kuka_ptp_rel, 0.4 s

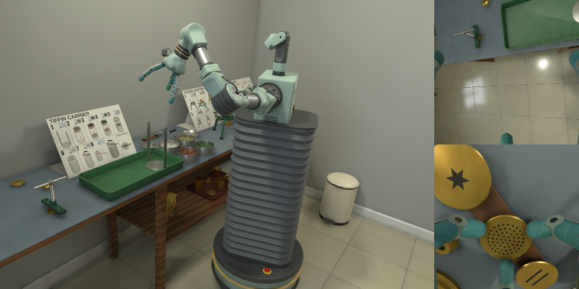R joints 35 88 -73 69 -94 64 140, 276 -701 784, 0 0 -100, 100 -1 0, 49, tips 0 -33 136, 28 16 135, -28 16 134. L joints 119 76 -71 103 -152 147 -127, 423 498 1262, 47 14 -87, 3 -99 -14, 142, tips 0 82 147, 71 -41 147, -71 -41 147. Torso joints 382. Base. Camera -127 1678 1564, 23 -90 -38, -96 -28 7

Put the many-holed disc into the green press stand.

R: PTP_REL {A1 0.25, A2 0.63, A3 0.22, A4 0.67, A5 -0.30, A6 0.58, A7 0.04}
R: GRIP(34.5)
